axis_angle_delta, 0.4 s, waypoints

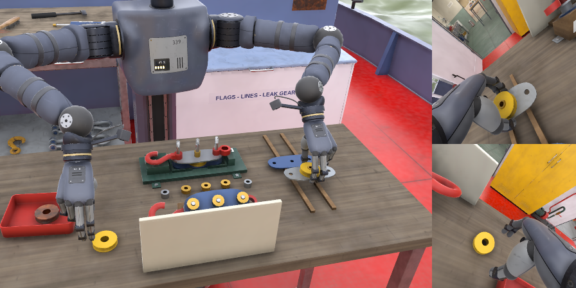R 627 -328 63, 0 0 -100, 98 -20 0, 76, tips 15 1 124, 23 92 126, 6 93 125, -10 40 66, -22 39 60. L 608 257 56, 2 0 -100, -99 11 -2, 54, tips 14 -11 124, 24 -80 125, 6 -80 125, -10 -43 56, -22 -42 51. Base. Camera 1387 -341 734, -78 32 -54, 35 93 4

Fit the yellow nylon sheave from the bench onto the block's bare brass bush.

right position: 2.6 2.3 -1.3; rotation: 0.03 -0.08 1.00 4.0; gripper: 7.7; thumb: 0.0 0.0 0.0; index: 0.0 0.0 0.0; middle: 0.0 0.0 0.0; ring: 0.0 0.0 0.0; little: 0.0 0.0 0.0
left position: 0.0 0.0 0.1; gripper: 3.9; thumb: 0.2 -3.0 -0.6; index: -0.1 1.6 -0.2; middle: -0.1 1.5 -0.3; ring: 0.0 0.1 0.0; little: 0.0 0.0 0.0
base: 0.0 0.0 0.0
